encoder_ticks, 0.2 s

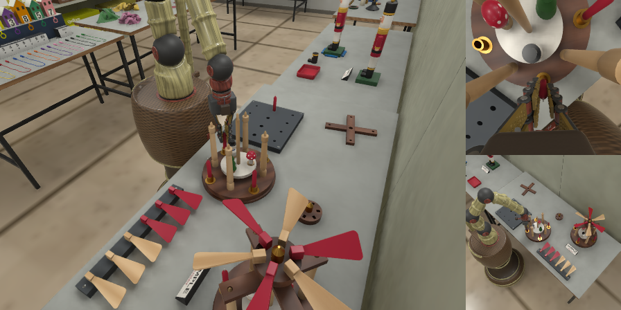R joints 24 -7 40 117 -1 29 22, 370 -150 89, 0 -1 -100, -71 -70 0, 12. Torso joints 195. Base. Camera 814 -846 726, -38 65 -66, 87 48 -3
2317,1967,2508,3381,2042,2381,2300,12,195,0,0,2048

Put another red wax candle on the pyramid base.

2318,1968,2510,3381,2043,2380,2298,0,194,0,0,2048
